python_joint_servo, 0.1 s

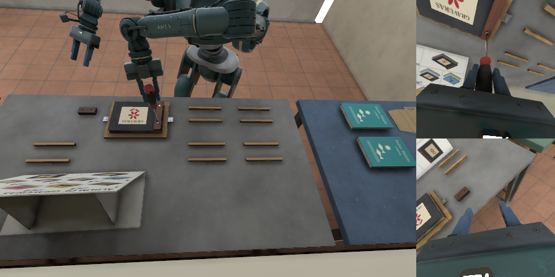R joints 80 91 -82 132 56 -56 -129, 451 -358 997, 70 0 -71, 0 -100 0, 60. L joints 122 8 -113 92 98 -90 118, 484 58 1054, 31 37 -88, -68 73 7, 33. Torso joints 378. Base. Camera 814 436 1583, -48 -21 -85, -51 86 7
right.servo_j([1.399, 1.587, -1.430, 2.297, 0.976, -0.986, -2.246])
right.gripper.move(0.060)
left.servo_j([2.126, 0.141, -1.970, 1.606, 1.718, -1.574, 2.056])
left.gripper.move(0.033)
torso.move(0.378)
base.move(0.000, 0.000, 0.000)

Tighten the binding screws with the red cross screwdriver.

left.servo_j([2.123, 0.145, -1.973, 1.609, 1.712, -1.570, 2.056])
left.gripper.move(0.000)
